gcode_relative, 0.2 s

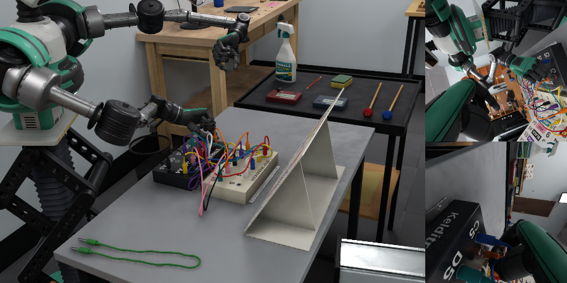R 496 91 869, 68 -42 -61, 52 85 0, 0, tips 14 37 123, 16 59 126, 7 45 63, -10 42 56, -22 42 51. L 561 202 1075, 26 -86 -43, 95 30 -1, 8, tips 15 -30 124, 15 -63 125, 6 -43 74, -10 -40 66, -22 -39 59. Base. Camera 580 -1249 1550, -6 89 -46, 100 3 -7

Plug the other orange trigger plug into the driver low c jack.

T1 G91 G1 X0.5 Y-0.5 Z-4.1 A0.0 B0.0 C0.0 S0.0
T2 G91 G1 X0.0 Y0.0 Z0.0 A0.0 B0.0 C0.0 S8.5
